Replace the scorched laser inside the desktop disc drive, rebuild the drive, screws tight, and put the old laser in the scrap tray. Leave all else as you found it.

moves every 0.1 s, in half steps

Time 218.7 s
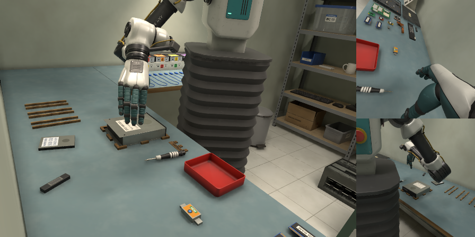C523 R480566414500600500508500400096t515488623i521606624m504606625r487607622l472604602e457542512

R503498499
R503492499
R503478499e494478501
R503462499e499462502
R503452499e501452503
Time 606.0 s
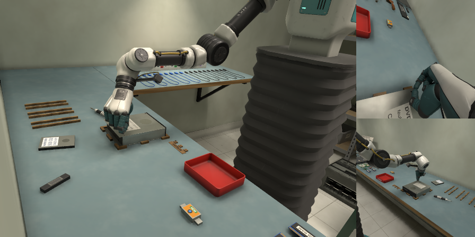C523 R465593433499600495490495401000t518537606i519552607m507545564r490542557l479538554e536530493

hold
hold
hold
R533484498500492500500
R567476498500484500500
R593480500500478500500
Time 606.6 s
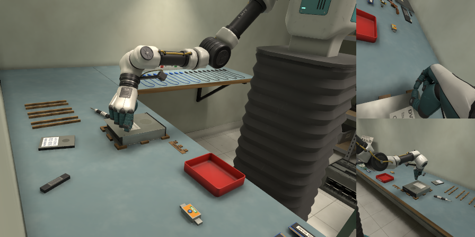C523 R471591432499600495496495400000t518537606i519552607m507545564r490542557l479538554e540535496

R601490499500476500500
R603496497500474500500
R603498497500474498500
R603498497500474498500
R603500497500474498500
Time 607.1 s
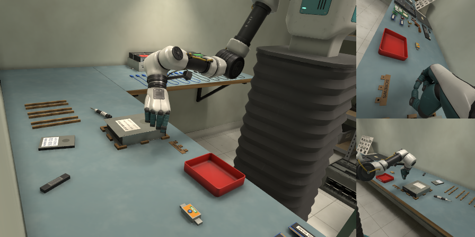C523 R498590432500600495518495402000t518537606i519552607m507545564r490542557l479538554e556544501

R595504498500476500500
R585516499500478500500
R555548499500486498500
R520572499
R504554499
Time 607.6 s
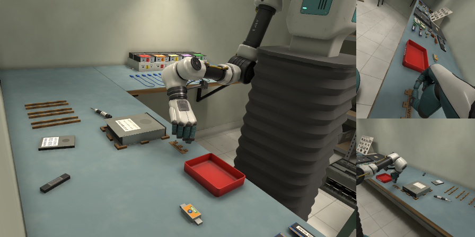C523 R515599432502600495533495406000t518537606i519552607m507545564r490542557l479538554e568548501

R500520498
hold
hold
R506498501
R510500501
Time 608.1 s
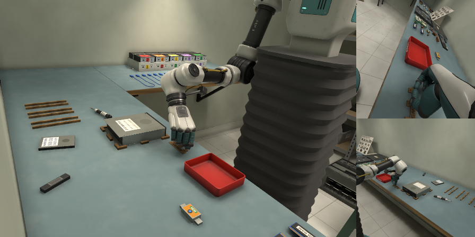C523 R515602432502600495533495406000t518537606i519552607m507545564r490542557l479538554e568548501

R508502501
R504502499
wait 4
R502498500
hold
R500500500
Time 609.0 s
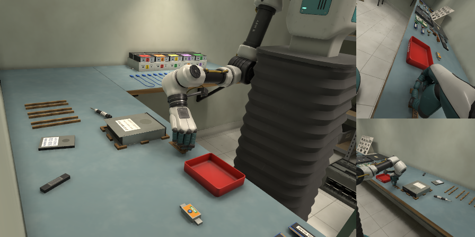C523 R516603432502600495533495406000t518537606i519552607m507545564r490542557l479538554e569548501

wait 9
R502498498
hold
hold
hold
hold
R502498500
hold
hold
hold
R502498500
hold
hold
R502498498
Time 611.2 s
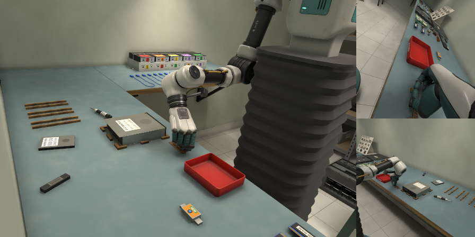C523 R516604432502600495533495406000t518537606i519552607m507545564r490542557l479538554e569548501

hold
hold
hold
hold
R502496500
hold
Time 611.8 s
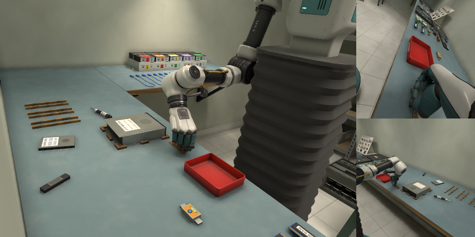C523 R516604432502600495533495406000t518537606i519552607m507545564r490542557l479538554e569548501

hold
R502498500
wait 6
R502498498
hold
hold
R502498500
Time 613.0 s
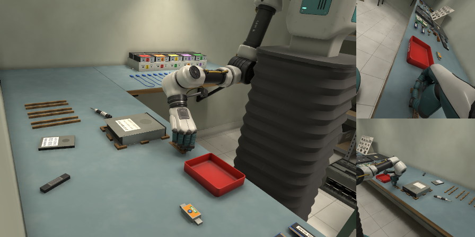C523 R516604432502600495533495406000t518537606i519552607m507545564r490542557l479538554e569548501

hold
hold
hold
hold
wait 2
R502496500
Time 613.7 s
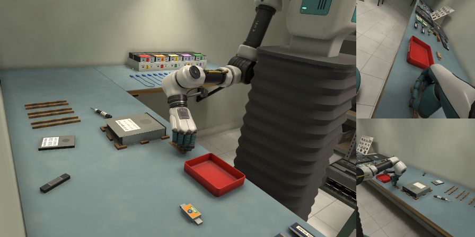C523 R516604432502600495533495406000t518537606i519552607m507545564r490542557l479538554e569548501

R500496500
hold
R500498498
hold
hold
hold
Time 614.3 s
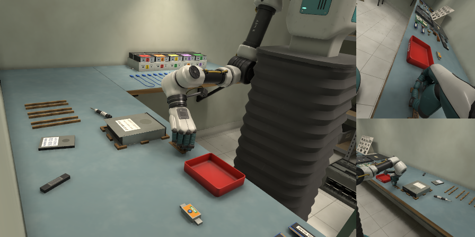C523 R516604432502600495533495406000t518537606i519552607m507545564r490542557l479538554e568548501

hold
hold
hold
R502498498
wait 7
R502500500
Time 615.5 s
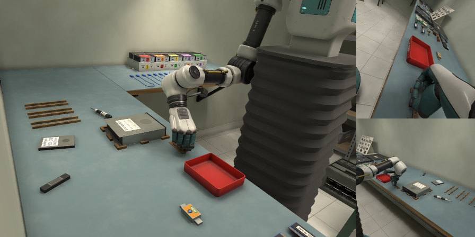C523 R516604432502600495533495406000t518537606i519552607m507545564r490542557l479538554e568548501

hold
hold
R502498500
R502496500
R504496499
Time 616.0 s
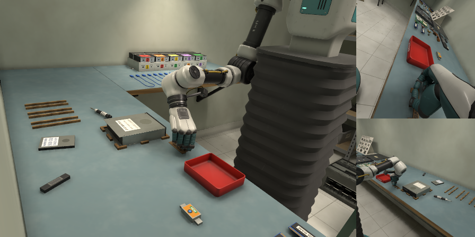C523 R516604432502600495533495406000t518537606i519552607m507545564r490542557l479538554e569548501

hold
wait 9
R502498498
hold
R500498498
hold
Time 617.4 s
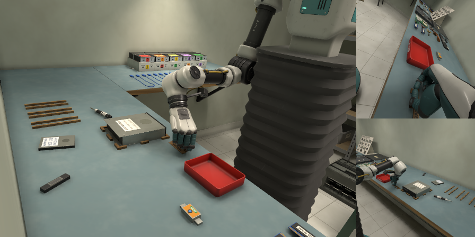C523 R516604432502600495533495406000t518537606i519552607m507545564r490542557l479538554e569548501

hold
R502498500
hold
hold
hold
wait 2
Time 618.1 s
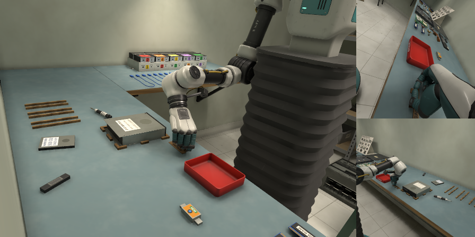C523 R516604432502600495533495406000t518537606i519552607m507545564r490542557l479538554e569548501

R502496500
hold
R500496502
hold
R502498500
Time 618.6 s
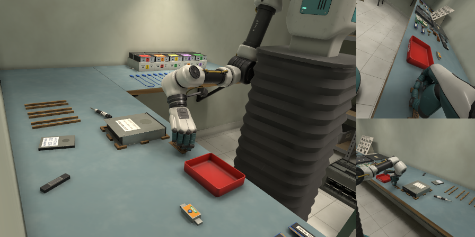C523 R516604432502600495533495406000t518537606i519552607m507545564r490542557l479538554e568548501

hold
hold
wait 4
R500498498
hold
hold
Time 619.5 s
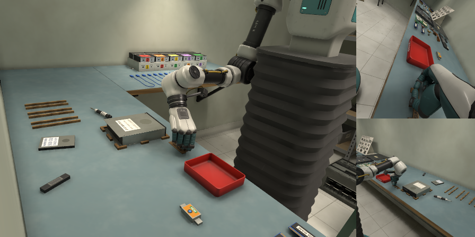C523 R516604432502600495533495406000t518537606i519552607m507545564r490542557l479538554e568548501

hold
hold
R502496498
hold
R504496499
hold
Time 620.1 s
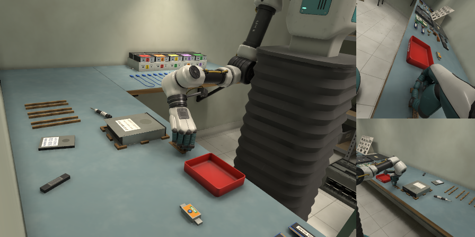C523 R516604432502600495533495406000t518537606i519552607m507545564r490542557l479538554e569548501

hold
hold
hold
R502500500
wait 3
R502496498
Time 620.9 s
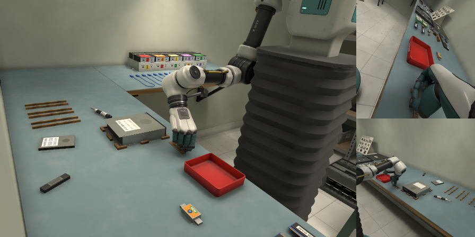C523 R516604432502600495533495406000t518537606i519552607m507545564r490542557l479538554e569548501

hold
R500496498
hold
hold
R500498498
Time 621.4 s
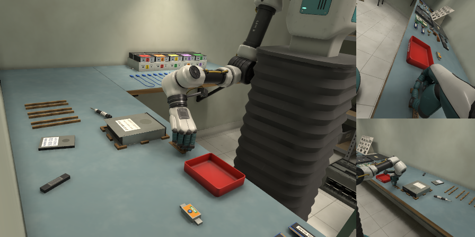C523 R516604432502600495533495406000t518537606i519552607m507545564r490542557l479538554e569548501

hold
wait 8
R502498500
hold
hold
R502500500
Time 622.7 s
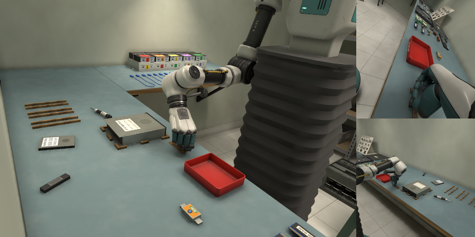C523 R516604432502600495533495406000t518537606i519552607m507545564r490542557l479538554e568548501

hold
hold
R502494500
R502488500
hold
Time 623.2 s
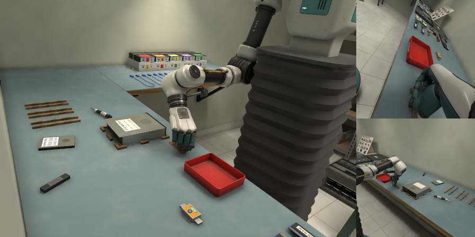C523 R516603432502600495533495406000t518537606i519552607m507545564r490542557l479538554e569548501

hold
hold
R498494500
R494490499
hold
hold
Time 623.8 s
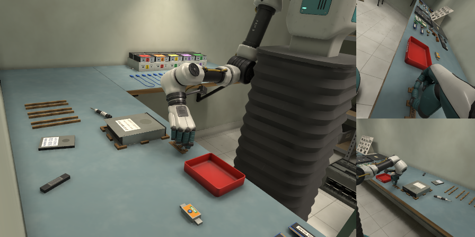C523 R515602432502600495533495406000t518537606i519552607m507545564r490542557l479538554e568548501

hold
R506502497
R511504495
R509506495
R504504499
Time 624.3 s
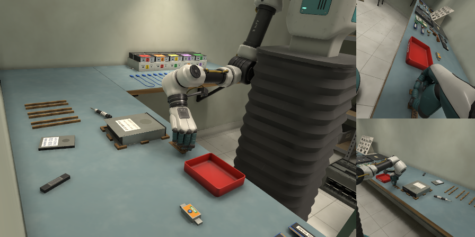C523 R516603431502600495533495406000t518537606i519552607m507545564r490542557l479538554e569548500

hold
hold
hold
hold
R504498501
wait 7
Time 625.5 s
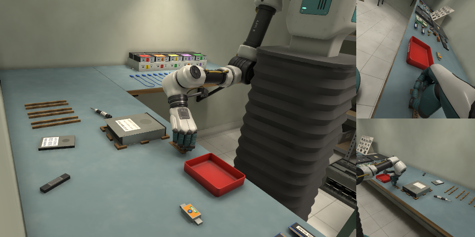C523 R516604432502600495533495406000t518537606i519552607m507545564r490542557l479538554e569548501

R502500498
hold
hold
hold
R500496500
hold
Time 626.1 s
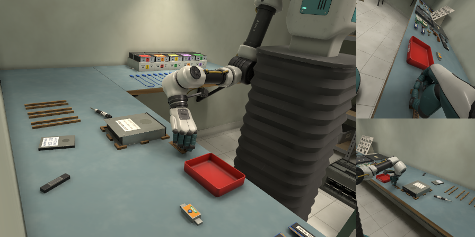C523 R516604432502600495533495406000t518537606i519552607m507545564r490542557l479538554e569548500

hold
hold
hold
R500498498
hold
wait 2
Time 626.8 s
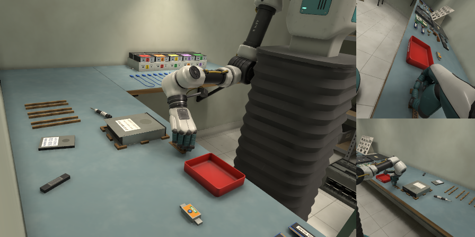C523 R516604431502600495533495406000t518537606i519552607m507545564r490542557l479538554e569548500

R502496498
hold
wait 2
R504498501
hold
hold
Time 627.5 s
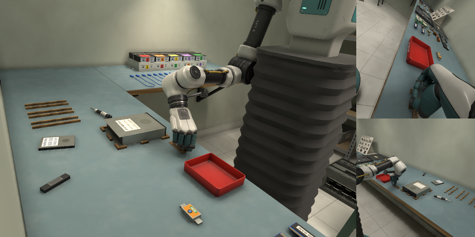C523 R516604431502600495533495406000t518537606i519552607m507545564r490542557l479538554e569548500

hold
hold
R502496500
hold
hold
R502498500
hold
hold
hold
R502498500
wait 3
R502496498
R502494498
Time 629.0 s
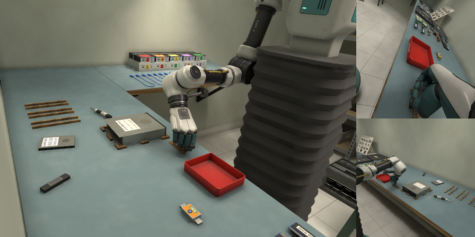C523 R517604432502600495533495406000t518537606i519552607m507545564r490542557l479538554e569548501

hold
R500498498
hold
R502500498
hold
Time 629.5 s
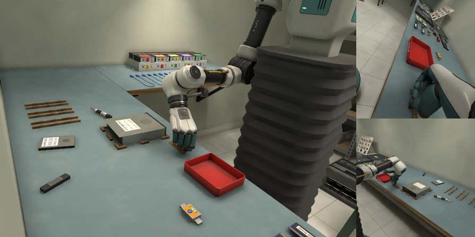C523 R516604431502600495533495406000t518537606i519552607m507545564r490542557l479538554e569548500

R502498500
hold
hold
R502494500
hold
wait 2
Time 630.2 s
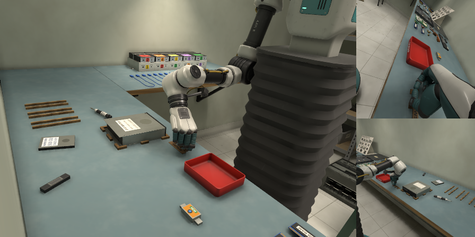C523 R516603432502600495533495406000t518537606i519552607m507545564r490542557l479538554e569548501

R500500500
hold
hold
R502498498
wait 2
R502494498
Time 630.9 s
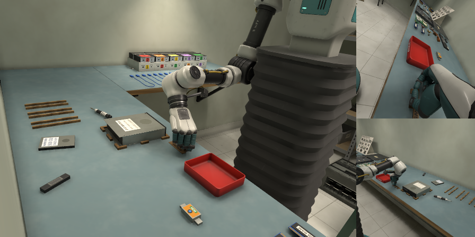C523 R516604432502600495533495406000t518537606i519552607m507545564r490542557l479538554e569548501

R504492499
hold
R502498500
R502500500
hold
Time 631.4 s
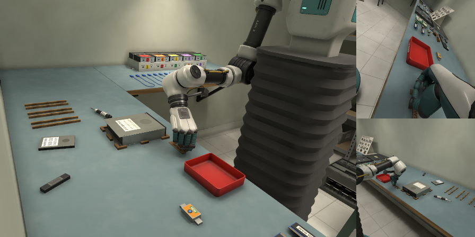C523 R517603432502600495533495406000t518537606i519552607m507545564r490542557l479538554e569548501

R502500498
hold
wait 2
R500494500
R500492500
R500494500
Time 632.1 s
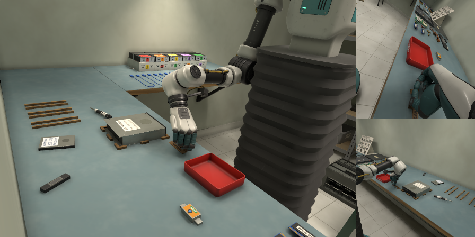C523 R516603431502600495533495406000t518537606i519552607m507545564r490542557l479538554e569548501

R502498500
R502500500
R502500498
R502500498
hold
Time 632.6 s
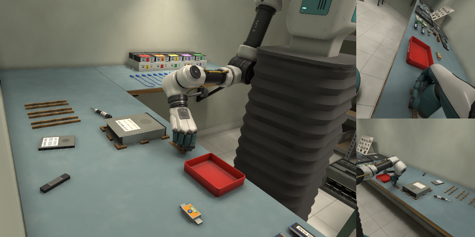C523 R516604431502600495533495406000t518537606i519552607m507545564r490542557l479538554e569548500

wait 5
R500498500
R500500500
hold
hold
hold
hold
R502498498
hold
hold
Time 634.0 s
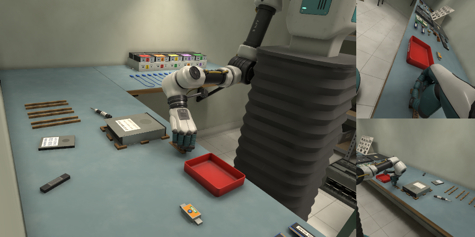C523 R516604431502600495533495406000t518537606i519552607m507545564r490542557l479538554e569548500

hold
R502498500
hold
hold
R502500502
hold
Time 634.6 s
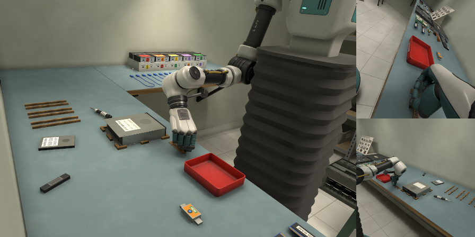C523 R516604432502600495533495406000t518537606i519552607m507545564r490542557l479538554e569548501

hold
R502498500
hold
hold
R502498500
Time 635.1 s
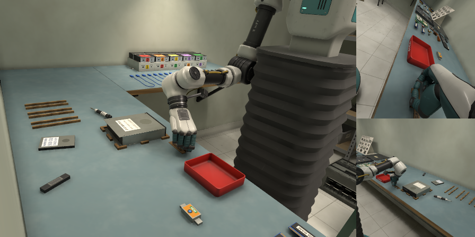C523 R516605432502600495533495406000t518537606i519552607m507545564r490542557l479538554e569548501

hold
hold
R502500500
hold
hold
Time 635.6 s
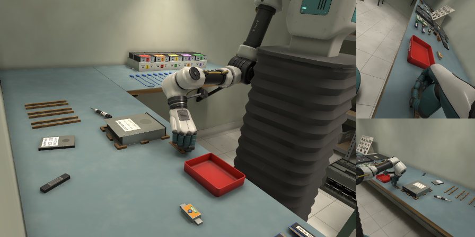C523 R516605432502600495533495406000t518537606i519552607m507545564r490542557l479538554e569548501

R502498500
hold
hold
Rt500501500i500499500
Rt501500500i500499500
